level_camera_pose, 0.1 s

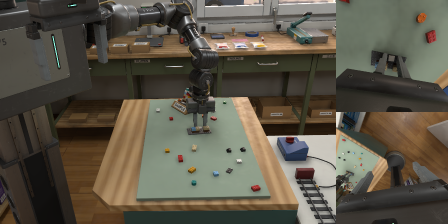R -178 183 556, 0 100 0, -70 0 -72, 110. L 111 656 1131, 0 100 0, 100 0 9, 27. Base. Camera 1545, -2 46 89, 100 3 0
R455546389500600500430500428110 L528664533500600500600500509027 B500500500

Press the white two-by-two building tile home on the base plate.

L528664533500600500600500509030
